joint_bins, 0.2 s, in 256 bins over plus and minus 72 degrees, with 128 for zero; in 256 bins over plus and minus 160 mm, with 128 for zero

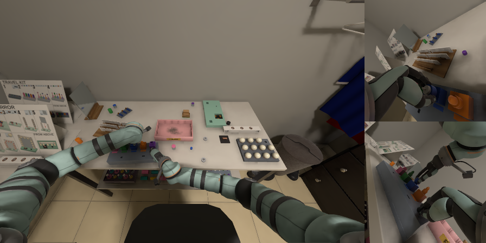R joints 34 6 -71 78 -28 -40 89, 415 164 54, 44 37 -82, 63 52 57, 0, tips 12 39 103, 20 40 105, 5 44 105. L joints 40 47 -55 101 65 -124 153, 467 283 95, 1 2 -100, -54 -84 -2, 21, tips 12 -20 104, 20 -53 106, 5 -54 105. Torso joints 343. Base. Head 0 45. Camera 92 1 674, 68 0 -73, 0 -100 0

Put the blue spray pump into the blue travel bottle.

128 128 128 128 128 128 128 0 128 128 128 128 128 128 128 128 128 128 128 128 128 128 128 128 17 128 128 128 128 128 128 128 128 128 128 128 128 128 128 128
